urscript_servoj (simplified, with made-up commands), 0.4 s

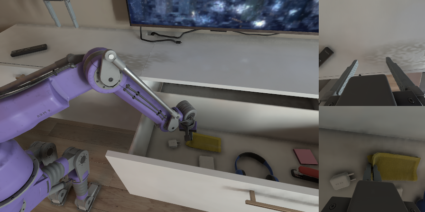R joints 49 75 144 6 74 -49, 312 -681 431, 7 -15 -99, 0 -99 15, 5. L joints -25 29 82 -5 80 25, 508 -70 906, 0 0 -100, 0 -100 0, 80. Torso joints 191. Camera -161 -651 1208, 64 17 -75, 21 -98 -4
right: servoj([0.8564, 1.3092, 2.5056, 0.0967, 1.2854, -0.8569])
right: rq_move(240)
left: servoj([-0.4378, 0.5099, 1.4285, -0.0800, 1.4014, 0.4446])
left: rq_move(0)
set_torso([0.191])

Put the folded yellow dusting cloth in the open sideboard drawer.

right: servoj([0.8586, 1.3096, 2.5034, 0.1038, 1.2914, -0.8602])
right: rq_move(174)
